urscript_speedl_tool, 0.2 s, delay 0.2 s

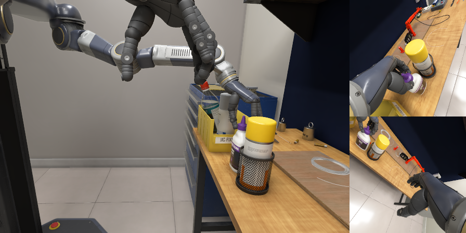R -14 18 287, 0 97 -23, 100 1 4, 85, tips 15 -4 124, 21 97 125, 4 97 125, -13 97 122, -28 97 106. L 209 185 580, -3 99 -14, -83 5 55, 22, tips 15 -29 124, 21 -65 125, 3 -66 125, -12 -60 122, -28 -63 109. Camera 331, 1 27 96, 100 -3 0

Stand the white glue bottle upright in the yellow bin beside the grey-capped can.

speedl(in_tool([0.000, 0.000, 0.000, 0.00, 0.00, 0.00]), a=5) # right
rq_move(28) # right
set_thumb([0.000, 0.000, 0.000]) # right
set_index([0.000, 0.000, 0.000]) # right
set_middle([0.000, 0.000, 0.000]) # right
set_ring([0.000, 0.000, 0.000]) # right
set_little([0.000, 0.000, 0.000]) # right
speedl(in_tool([0.004, 0.001, -0.053, 0.00, 0.00, 0.00]), a=5) # left
rq_move(236) # left
set_thumb([0.000, 0.000, 0.000]) # left
set_index([0.000, 0.000, 0.000]) # left
set_middle([0.000, 0.000, 0.000]) # left
set_ring([0.000, 0.000, 0.000]) # left
set_little([0.000, 0.000, 0.000]) # left
